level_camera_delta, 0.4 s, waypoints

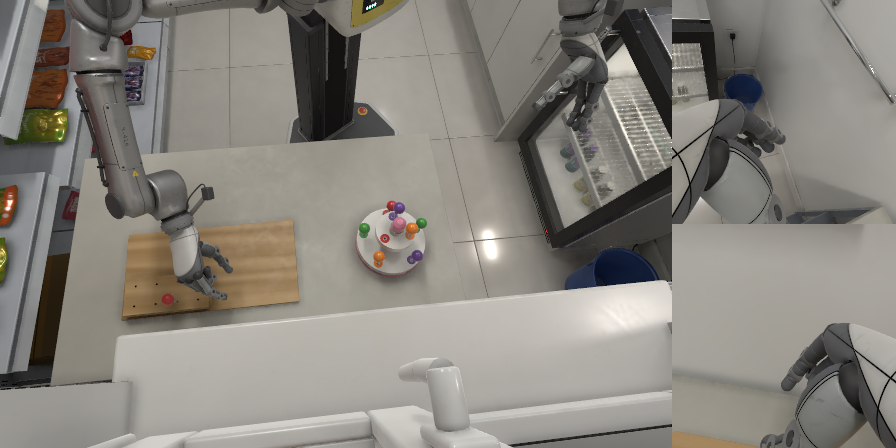R -225 826 179, 50 82 -27, -5 -29 -96, 31, tips 13 18 134, 16 84 136, 7 47 80, -11 44 71. L 463 610 470, -35 66 -67, -90 -44 4, 104, tips 9 10 133, 25 -112 135, 6 -113 135, -11 -113 131. Base. Camera 950, 2 93 36, 100 -2 0

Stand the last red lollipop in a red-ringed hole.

R365505470503526501499t500500500i500500500m500500500r500500499 L500500500500500500500 B500500500
